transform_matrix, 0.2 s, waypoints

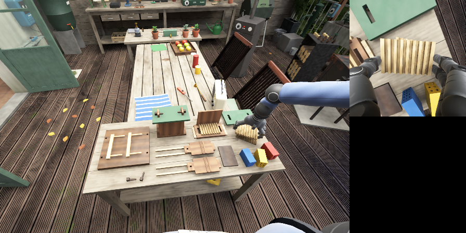R 676 -545 77, 21 -11 -97, -49 -87 -1, 127, tips 0 -77 177, 15 72 178, -15 73 178. Base. Camera 135 -19 863, 68 -7 -73, -11 -99 -1
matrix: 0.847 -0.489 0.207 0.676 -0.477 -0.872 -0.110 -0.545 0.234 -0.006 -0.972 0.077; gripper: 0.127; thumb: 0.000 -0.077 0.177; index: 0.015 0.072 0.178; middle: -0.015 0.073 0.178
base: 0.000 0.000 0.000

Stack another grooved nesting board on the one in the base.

matrix: 0.877 -0.362 0.315 0.686 -0.340 -0.932 -0.125 -0.485 0.339 0.002 -0.941 0.091; gripper: 0.112; thumb: 0.000 -0.063 0.178; index: 0.015 0.062 0.179; middle: -0.015 0.063 0.179
